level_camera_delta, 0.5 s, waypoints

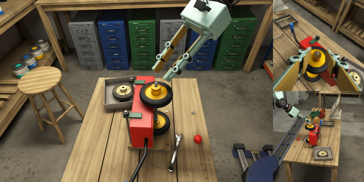R 69 386 506, -64 67 -39, -55 -4 84, 45. Base. Camera 1453, -4 69 73, 100 7 0

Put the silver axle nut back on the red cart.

R544499523528471499494 B500500500
